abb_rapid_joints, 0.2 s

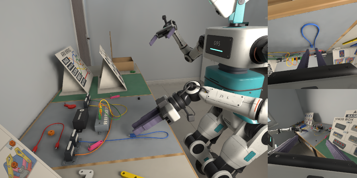R joints -15 58 68 117 -52 90 -6, 334 -352 302, 55 76 -33, 67 -65 -37, 128. L joints 50 56 -65 116 18 -59 -116, 602 235 35, 83 -6 -55, 8 100 1, 28. Torso joints 267. Base. Camera 684 789 419, -13 -92 -36, -99 16 -4
T_ROB_R: MoveAbsJ [-15.2,57.9,68.2,117.3,-51.7,90.0,-6.4], vmax, fine, tool0;
T_ROB_R: g_MoveTo 128.0;
T_ROB_L: MoveAbsJ [50.2,55.9,-64.6,116.3,18.0,-59.1,-115.7], vmax, fine, tool0;
T_ROB_L: g_MoveTo 27.7;
Set_torso [266.5];
Set_base [0.0,0.0,0.0];

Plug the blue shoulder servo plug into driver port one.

T_ROB_L: MoveAbsJ [49.6,54.7,-65.0,114.2,16.8,-57.8,-115.5], vmax, fine, tool0;
T_ROB_L: g_MoveTo 21.8;
